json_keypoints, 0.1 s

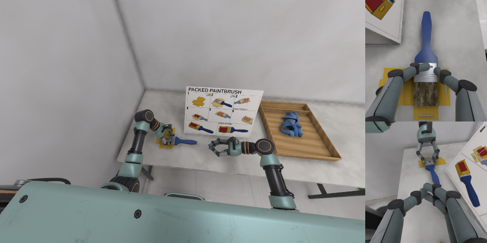R 406 -122 93, 14 87 -47, 99 -16 0, 0, tips 0 -6 145, 12 2 146, -12 2 146. L 463 110 30, -1 -51 -86, -100 3 -1, 23, tips 0 24 145, 12 -1 140, -12 -33 147. Base. Camera 125 7 704, 58 6 -82, 10 -99 0
{"right": {"points": [388.5, -226.2, 150.1, 396.0, -120.2, 93.5, 415.7, -123.5, 93.5], "thumb": [0.0, -5.9, 144.6], "index": [11.5, 2.5, 146.3], "middle": [-11.5, 2.5, 146.3]}, "left": {"points": [464.5, 171.7, 132.8, 441.3, 110.7, 29.8, 484.8, 109.3, 30.0], "thumb": [0.0, 23.9, 145.0], "index": [11.5, -0.6, 140.1], "middle": [-11.5, -32.9, 146.8]}, "base": [0.0, 0.0, 0.000]}

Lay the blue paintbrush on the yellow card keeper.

{"right": {"points": [388.5, -226.2, 150.2, 395.8, -120.2, 93.5, 415.5, -123.4, 93.5], "thumb": [0.0, -5.8, 144.1], "index": [11.5, 1.6, 145.9], "middle": [-11.5, 1.6, 145.9]}, "left": {"points": [463.9, 171.6, 131.8, 430.4, 110.9, 28.7, 494.9, 108.8, 29.1], "thumb": [0.0, 36.9, 145.0], "index": [11.5, -20.1, 143.5], "middle": [-11.5, -42.4, 146.8]}, "base": [0.1, -0.1, 0.000]}
